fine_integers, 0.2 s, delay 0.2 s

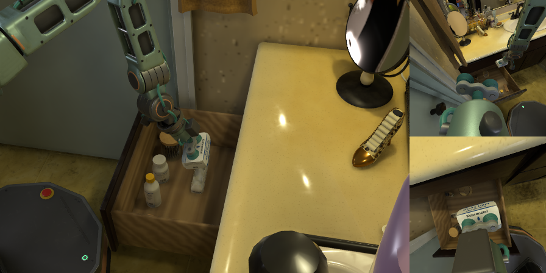R 506 -322 724, 42 -23 -88, -67 -74 -12, 0. L 487 61 1085, 46 -71 -52, -88 -30 -37, 40. Camera 23 -1140 1803, 36 57 -74, 83 -55 -3
50607,-32162,72351,27712,-11175,7529,0,48661,6054,108452,18985,-16815,13670,4000

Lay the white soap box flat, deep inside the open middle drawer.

50568,-32172,69219,27643,-11159,7646,0,48706,6050,105321,18987,-16818,13668,4000
